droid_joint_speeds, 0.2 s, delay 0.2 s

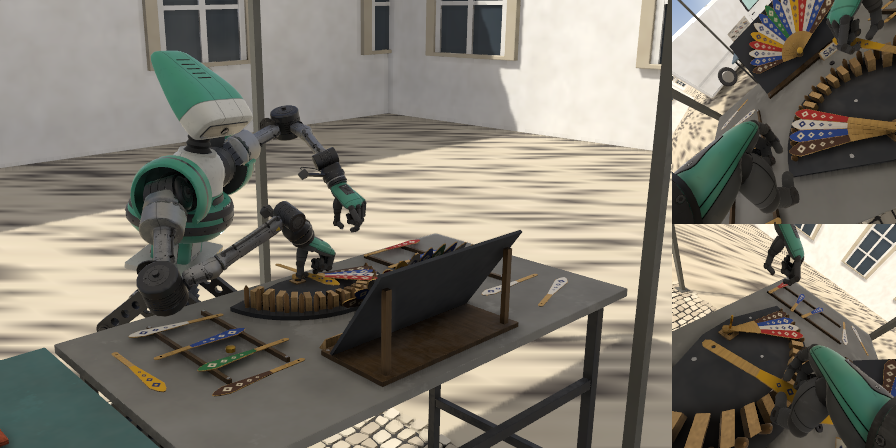R joints 27 59 -12 128 85 -78 -9, 404 -174 89, -12 9 -99, 57 82 1, 9, tips 18 29 107, 18 62 109, 6 44 69, -10 41 61, -22 40 55. L joints 136 62 -125 130 81 -45 33, 451 121 122, 1 0 -100, -78 62 -1, 17, tips 17 -24 107, 17 -69 108, 6 -43 74, -10 -40 66, -21 -39 59. Torso joints 204. Base. Camera 779 -1952 757, -16 95 -28, 99 17 -1

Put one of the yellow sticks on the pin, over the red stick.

[0.64, -0.76, -0.61, -0.63, -0.09, -0.24, -0.39, 0.94, 0.000, 0.000, 0.000, 0.000, 0.000, 0.000, 0.000, 0.000, 0.000, 0.000, 0.000, 0.000, 0.000, 0.000, 0.000, 0.01, 0.00, 0.00, 0.01, -0.01, -0.01, 0.02, 0.82, 0.000, 0.000, 0.000, 0.000, 0.000, 0.000, 0.000, 0.000, 0.000, 0.000, 0.000, 0.000, 0.000, 0.000, 0.000, 0.000, 0.000, 0.000, 0.00]
